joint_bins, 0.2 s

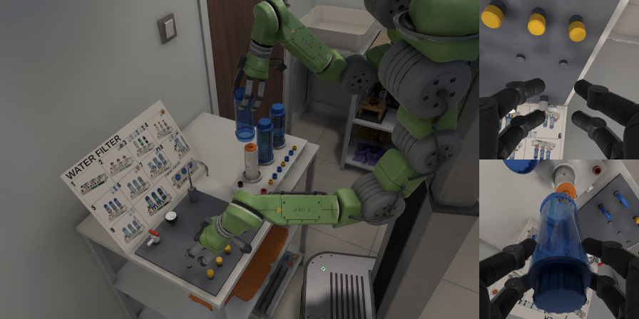R joints -16 -34 92 76 118 154 17, 457 -80 335, 30 13 -95, -42 91 0, 43, tips 19 -28 146, 18 30 146, -18 29 146, -18 -28 146. L joints 21 -19 33 91 44 -88 -95, 526 288 106, 56 -10 -82, 18 98 0, 28, tips 18 22 147, 18 -22 147, -18 -22 147, -18 22 147. Torso joints 818. Base. Camera 278 818 912, 17 -73 -66, -98 -18 -5

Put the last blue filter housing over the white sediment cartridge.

122 121 126 138 126 128 132 56 128 128 128 128 128 128 128 128 128 128 128 128 128 128 130 127 128 127 129 58 128 128 128 128 128 128 128 128 128 128 128 128 126 128 128 128
